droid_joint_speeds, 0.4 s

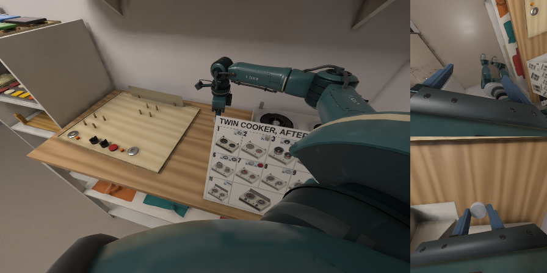R joints 74 61 -79 85 -98 86 -23, 498 -385 138, 1 0 -100, 73 -68 0, 37. L joints -4 133 35 104 139 -101 34, 328 296 493, 0 0 -100, 0 -100 0, 110. Torso joints 494. Base. Head -34 46. Camera 96 -46 564, 58 -39 -72, -56 -83 0

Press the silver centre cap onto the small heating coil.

[-0.14, 0.59, 0.05, 0.18, 0.11, -0.13, -0.43, 0.75, 0.00, 0.00, 0.00, 0.00, 0.00, 0.00, 0.00, 0.00, 0.000, 0.000, 0.000, 0.000, 0.00, 0.00]
